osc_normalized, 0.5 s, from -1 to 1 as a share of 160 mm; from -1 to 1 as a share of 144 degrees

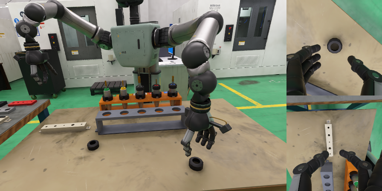R 598 -257 267, 0 1 -100, -87 -49 -1, 23, tips 0 -21 145, 23 103 129, 0 20 147, -23 103 129. L 598 479 83, -2 0 -100, 85 -53 -1, 62, tips 0 40 145, 23 -39 146, 0 -39 146, -23 -39 146. Base. Camera 1060 501 450, -85 -39 -36, -40 91 -5

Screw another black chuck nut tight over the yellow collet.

[-0.001, -0.001, 0.000, 0.000, 0.000, 0.000, 0.63, 0.000, 0.000, 0.000, 0.000, 0.000, 0.000, 0.000, 0.000, 0.000, 0.000, 0.000, 0.000, 0.014, 0.025, -0.185, 0.001, -0.004, 0.000, 0.02, 0.000, 0.000, 0.000, 0.000, 0.000, 0.000, 0.000, 0.000, 0.000, 0.000, 0.000, 0.000, 0.000, 0.000, 0.000]
